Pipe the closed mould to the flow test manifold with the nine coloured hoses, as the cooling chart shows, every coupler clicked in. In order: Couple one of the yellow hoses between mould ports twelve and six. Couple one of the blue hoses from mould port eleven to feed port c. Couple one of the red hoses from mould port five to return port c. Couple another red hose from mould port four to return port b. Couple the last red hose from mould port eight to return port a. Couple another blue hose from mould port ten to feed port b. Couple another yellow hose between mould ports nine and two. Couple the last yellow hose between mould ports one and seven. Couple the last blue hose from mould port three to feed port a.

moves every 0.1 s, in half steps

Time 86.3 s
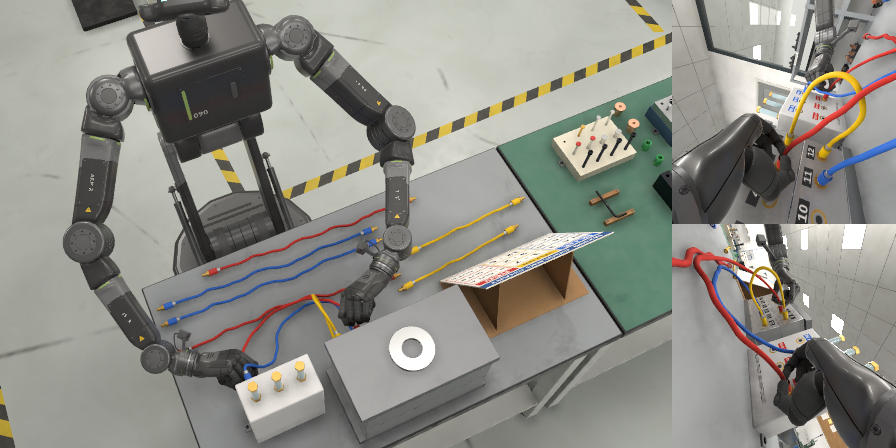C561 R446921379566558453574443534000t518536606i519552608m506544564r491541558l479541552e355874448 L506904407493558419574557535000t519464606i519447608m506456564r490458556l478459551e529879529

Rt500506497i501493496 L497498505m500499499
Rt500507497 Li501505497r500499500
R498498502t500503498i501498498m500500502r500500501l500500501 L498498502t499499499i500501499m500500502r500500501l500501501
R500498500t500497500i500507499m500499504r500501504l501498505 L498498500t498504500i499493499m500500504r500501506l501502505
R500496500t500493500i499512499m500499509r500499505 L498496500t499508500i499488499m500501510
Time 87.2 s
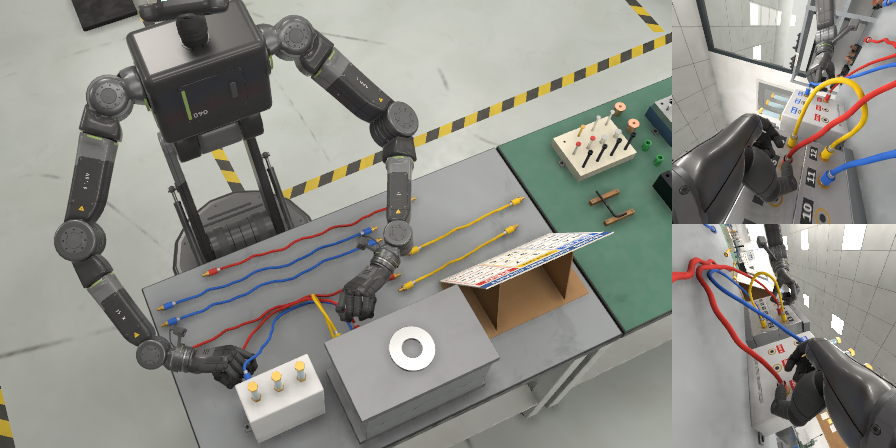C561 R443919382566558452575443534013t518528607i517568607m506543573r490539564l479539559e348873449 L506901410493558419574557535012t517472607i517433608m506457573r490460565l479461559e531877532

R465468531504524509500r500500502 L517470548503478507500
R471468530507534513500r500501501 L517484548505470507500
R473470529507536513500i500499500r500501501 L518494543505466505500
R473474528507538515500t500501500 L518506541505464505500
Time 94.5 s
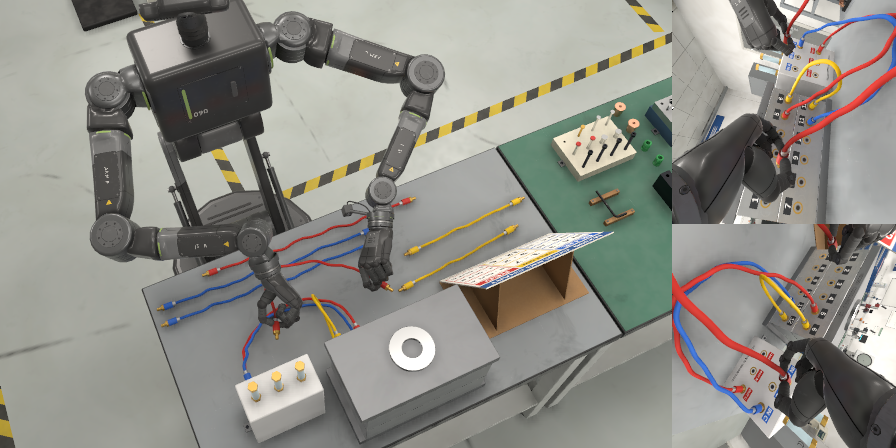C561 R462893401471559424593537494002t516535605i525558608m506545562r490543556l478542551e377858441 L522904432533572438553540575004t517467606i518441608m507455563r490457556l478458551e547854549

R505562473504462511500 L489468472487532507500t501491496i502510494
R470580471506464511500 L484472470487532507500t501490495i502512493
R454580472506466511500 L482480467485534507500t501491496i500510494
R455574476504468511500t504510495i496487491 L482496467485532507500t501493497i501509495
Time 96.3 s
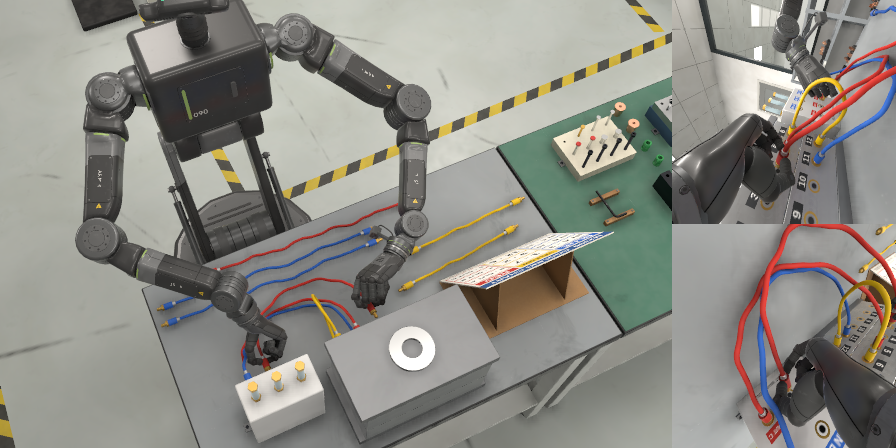C561 R454922390497561421579550536004t519533606i520559608m506545562r490543556l478542551e366864443 L514904418493558419574557534004t517467606i518441608m507455562r490457556l478458551e538869538

hold
R498498502
hold
R500498500 L500496500
R504498491504500501500 L502498489502504502500
R509496482507498503500 L507498480505508503500
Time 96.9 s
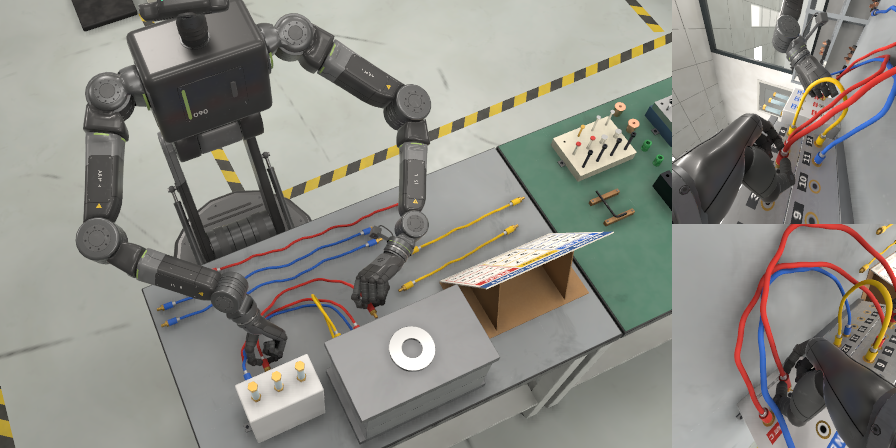C561 R454922389497562421579550536004t519533606i520559608m506545562r490543556l478542551e366864443 L514904417492558419574558534004t517467606i518441608m507455562r490457556l478458551e538869537

R510496478507498503500 L507498474507508503500
R510496480507498503500 L508498476506506501500
R507496484 L505498483
R506496489 L504496489502502500500
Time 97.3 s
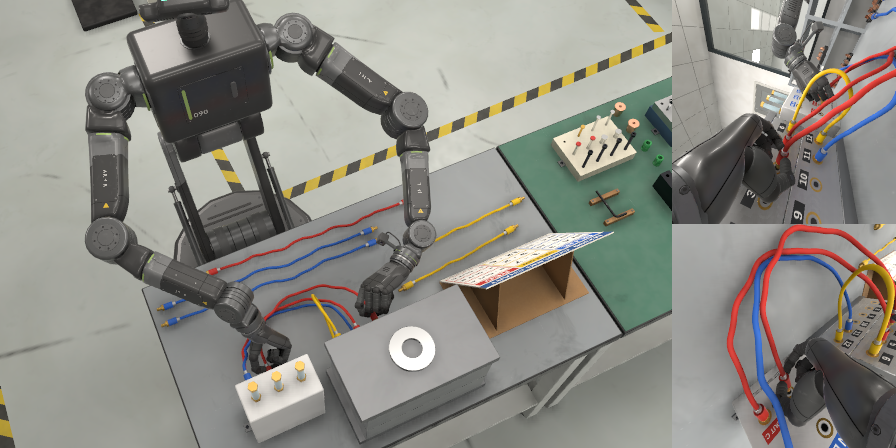C561 R456922385497565424577550540004t519533606i520559608m506545562r490543556l478542551e372863442 L516905412487561422575557533004t517467606i518441608m507455562r490457556l478458551e536867530

R502498491 L505496493
R503496493 L503496493
L499498496
R500498498
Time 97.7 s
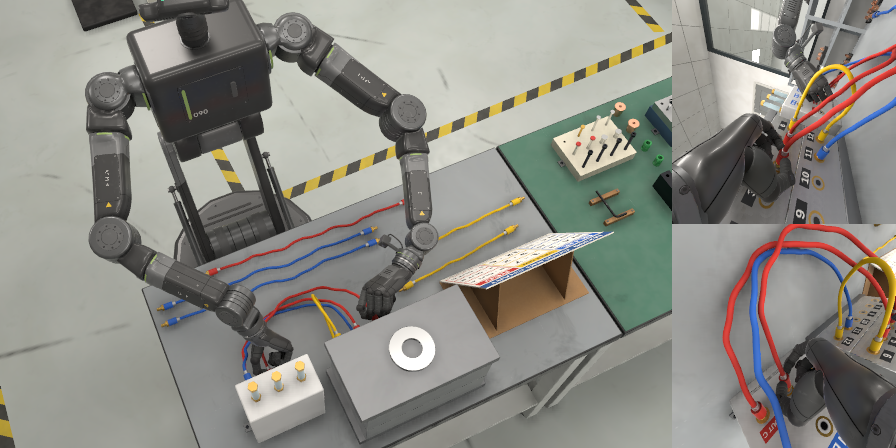C561 R457922384497565424577550540004t519533606i520559608m506545562r490543556l478542551e374862442 L516905411487561422575557533004t518467606i518441607m507455562r490457556l478458551e535866528

Lt500494497i502508496m500500501
R498498500 Lt500493497i502509495
L500498500t500491496i502510494
R498498498t500509496i501490495 L500498498t501486493i503515491l500500501
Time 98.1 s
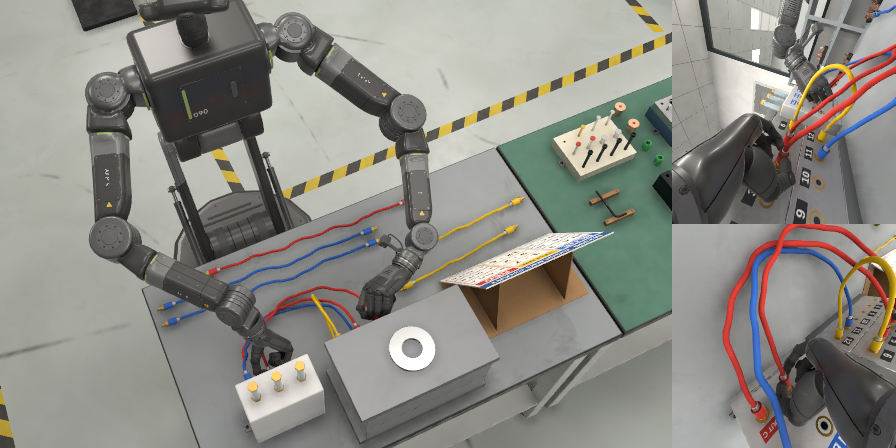C561 R457922383497565424577550540004t519533606i520559608m506545562r490543556l478542551e374863442 L516905411487561422575557533004t518467606i519441607m507455563r490457556l478458551e535866528

R501498496t500510495i501489494 L503496495t502481489i504519487
R502498491 L506496491
R504496487t500512494i501487493 L508496486t501479488i504520487
R504496487t501514493i502485492 L508498486
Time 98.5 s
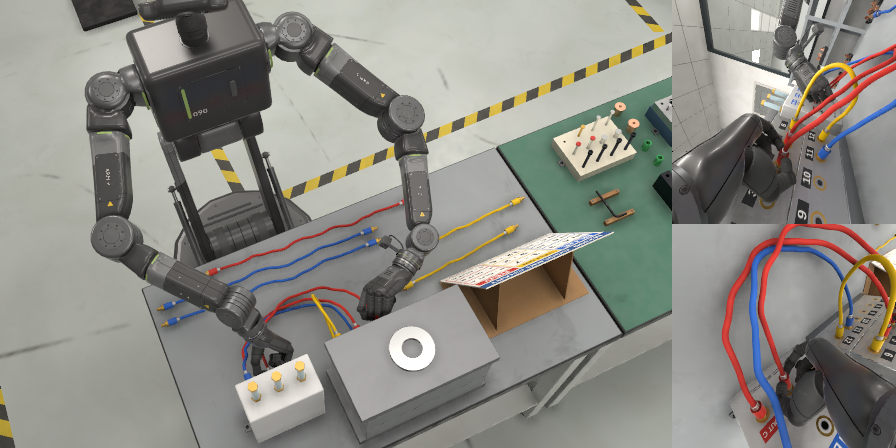C561 R457922383497565424577550540004t519533606i519559608m506545562r490543556l478542551e375863443 L517904410487561422575557532004t519467606i518441607m507455563r490457556l478458551e534866526

R504496489t501516491i503483490 L506498491
Rt501518490i504482489
Rt500520488i504480487
Rt500521487
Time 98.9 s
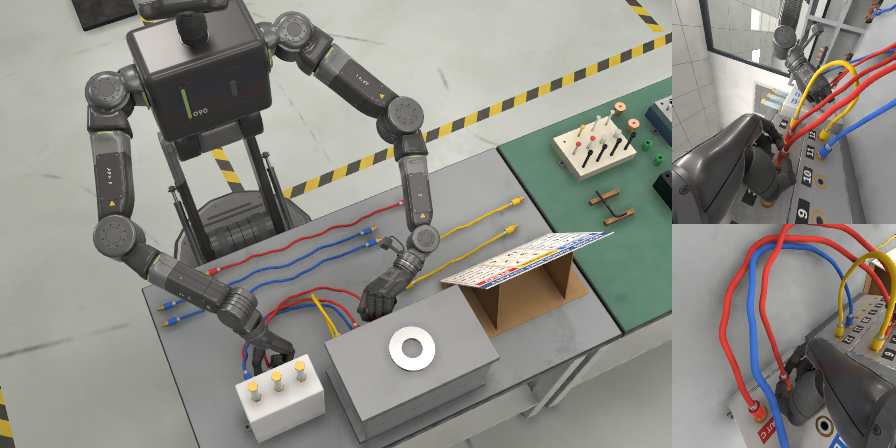C561 R458922382497565424577550540004t520533606i518559608m506545562r490543556l478542551e376863443 L517904409487561422575557532004t519467606i519441607m507455563r490457556l478458551e533866525

Rt500516491i503484490 Lt500484492i502515491
R497496496t500506497i501494497 L504498499t500494498i501506498
R496496501t500499500i499500500 L500498502t500501500i500499500
R496498503t500498500i499501500 L501498504t500502500
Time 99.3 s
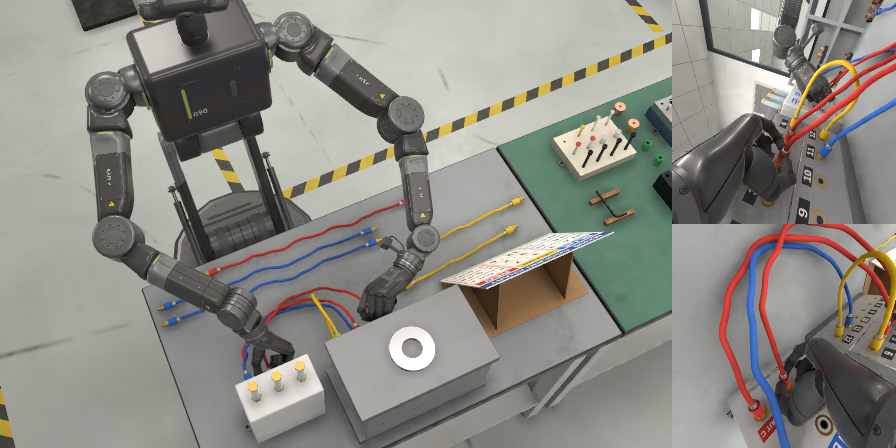C561 R458922382497565424577550540004t520533606i519559608m506545562r490543556l478542551e376862443 L517904410487561422575557533004t519467607i520441607m507455563r490457556l478458551e534866526

R496498503t500497501i499502500 L498498502t500503501i499498500
R495498505t500497501i500502500 L497496505498500500500
R493498507498500498500t500497500 L493496507498498498500t500502500i500499500
R488500514493502497500t500500499i500501499 L489500516493494497500
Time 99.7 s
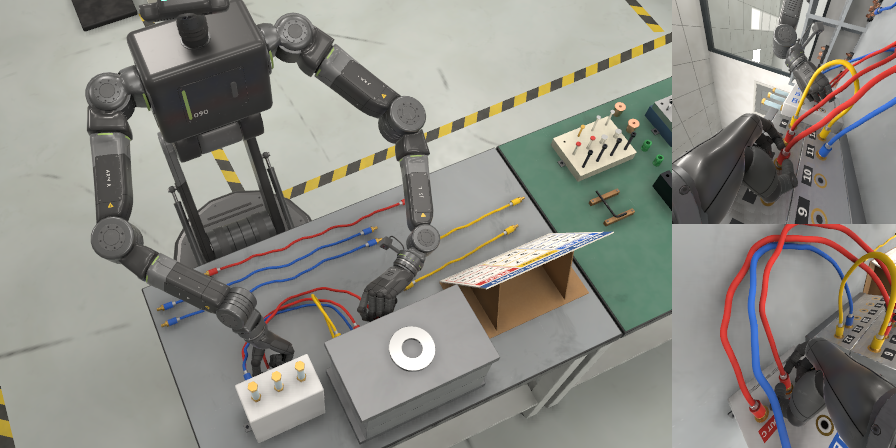C561 R457922382497565424577550539009t520530607i518562608m506545562r490543556l478542551e374863442 L517904410488561422575557533008t519470607i519439607m507455563r490457556l478458551e535867527

R486502521491502496500 L484500523491490498500t499499499i499498500m500501504r500501502l500501501
R488502521493502497500 L488500521493492497500i499498500r500500503l500500502
Rt499501500i499501500m500499503r500499502l500499501 Lm500500506r500502505l501502505
Rt498500501m500499506r501496504l501497503 Lt499500500m500500506r500500504l501501503
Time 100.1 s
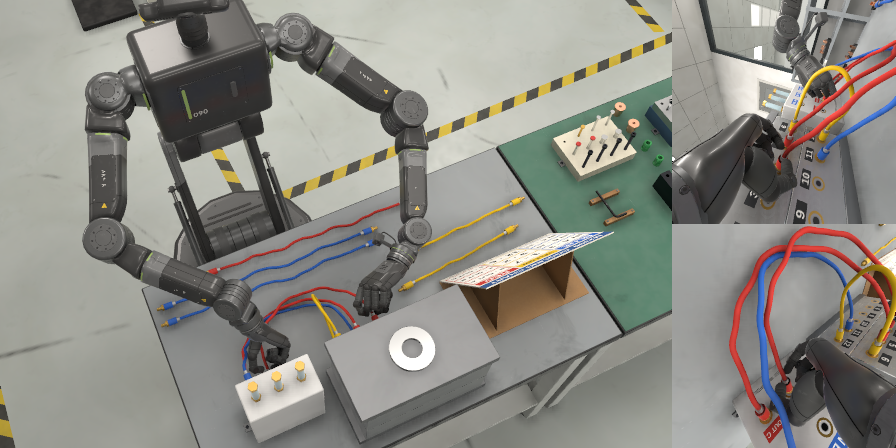C561 R456922386497561421579550536008t520531606i518562607m506545563r490543556l478542551e370864443 L516904413493558419575557534008t518469606i518437607m507455567r490457559l478459553e536869533

Rm500500507r500499505l500499504 Lm500500505r500502506l501503504
Rm500500506r500499503l501499503 Lm500501504l501501503
Rt499505500i501495500m500499507r500500507l501499506 Lt500495500i500504501m500501503r500502504l500501504
Rm500499505l501499505 L497496505
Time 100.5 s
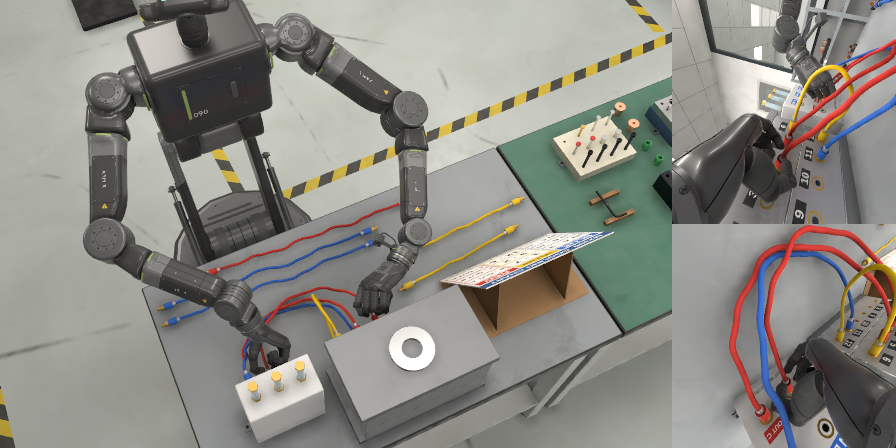C561 R456923385497561421579550536007t518531607i518563608m506544571r490541561l479539556e370864443 L516905413492558419575557534007t518469606i518437608m507456573r490459565l479461558e536869533

R498498500 Li500505500
R500498500t500502500i500495500 L498498500i501506500
R502496498t500501500i500495500 L500496498t500498500
R503496495t500501500 L501496496i501505500
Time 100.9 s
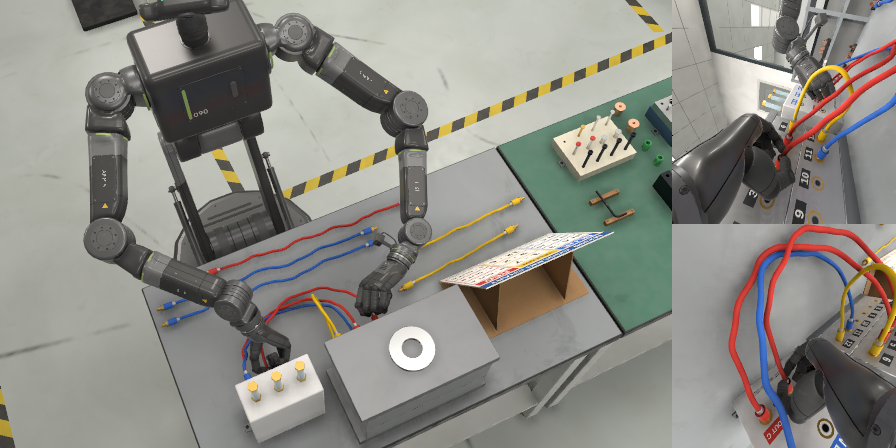C561 R456923385497562421579550536000t518536607i519556608m506543574r490540566l479539560e370864443 L516905413492558419575557534000t518465606i519444608m507457574r490460566l478461560e536869533

R504494491t500502500i501495500 L502494491t499498500i500505499
R507494484t500503500i501495500 L507496484t499497500i500506499
R508494478t499501500i500499500 L510496480t499501500i500501499
R511492472t499503498i500497498m500500499r500500499l500500499 L518494474t500497498i501505497m500500499r500500499l501499499
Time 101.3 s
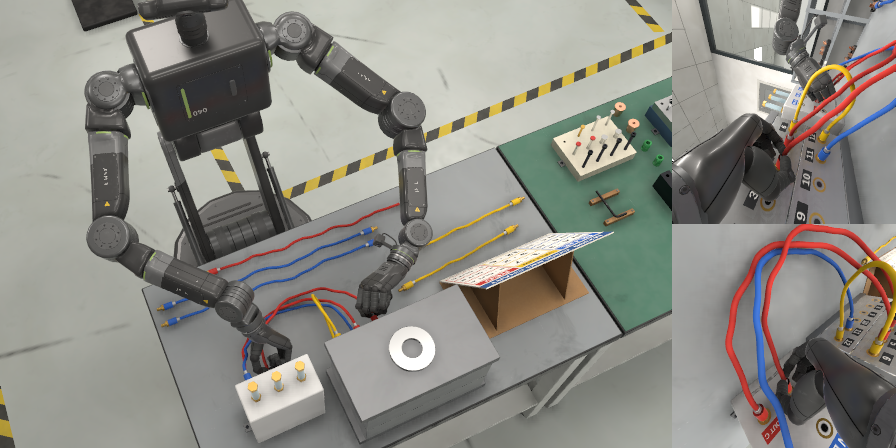C561 R457922385497562421578550536000t519536606i519554608m506543574r490540566l479539560e373864443 L515904412492558419575557533000t519464606i519446608m507457574r490460566l478461560e535869531

R511494470t500508496i501493496m500500497r500500497l500500498 L519496472t500493496i502508495m500500497r500500497l501499497
R508498468t500510495i502490495l501500497 L517504472t500490496i502510495
R503504473t500510496m500500497r500500497 L514506475m500500497r500500497
R506496477m500500497r500500497l501501497 L510500480m500500497r500500497l501500498
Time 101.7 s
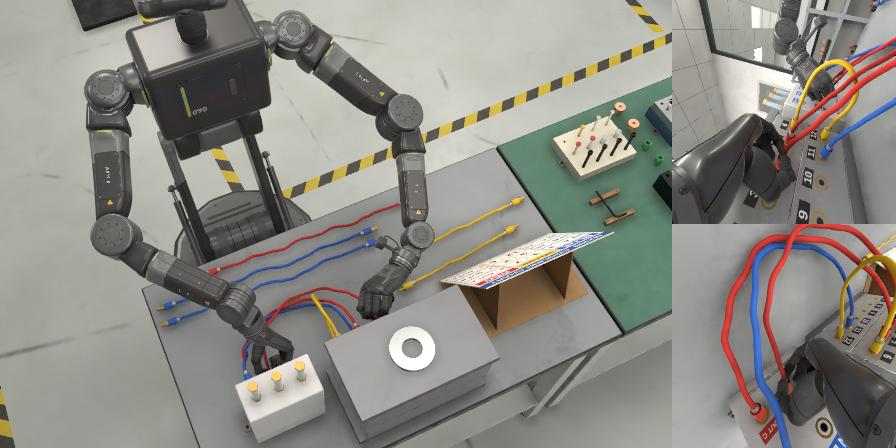C561 R457922383497562421578550537000t519536604i519553606m507543571r490540563l479539557e375864443 L516904410491558419575558533000t519464604i519447606m507457571r490460563l479460557e534869528

R505496481m500500497r500500497 L510498486m500500497l501499498
R500496492m500500497r500500497l500500498 L505498495m500500497r500500497l500500498
R496498501m500500497r500500497l500500498 L501498504m500500497r500500497l500500498
R493498507m500500497l500500498 L498498509m500500497l500500498
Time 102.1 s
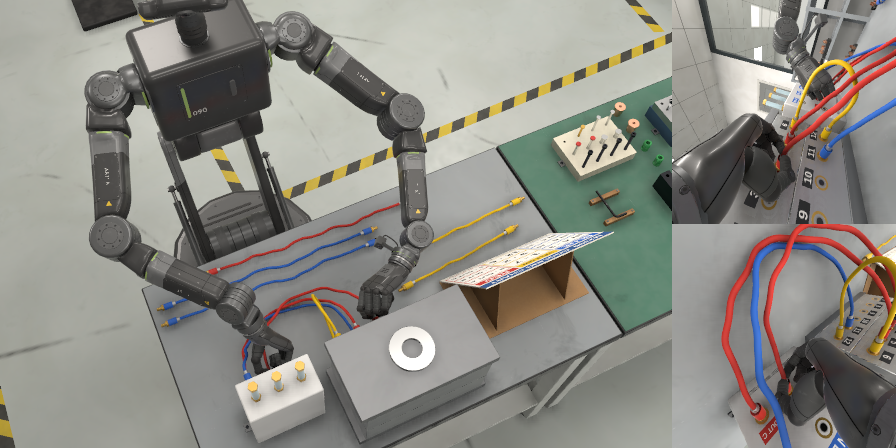C561 R457922384498561421579550536000t519536605i519553607m507544568r490540560l479540554e373864443 L516904411492558419575557534000t519464605i519447607m507456567r490460560l479460554e535869530

R492498510m500500497r500501497l500501498 L494498511m500500497r500499497l500499498
Rm500500497l500501498 Lm500500497l500499498
Rt500508496i501492496 Lt500492497i502509496m500499498
Rt500505498i501495498m500501498r499501499l500501499 Lt499495498i501506497m500499498r500499499l500499499
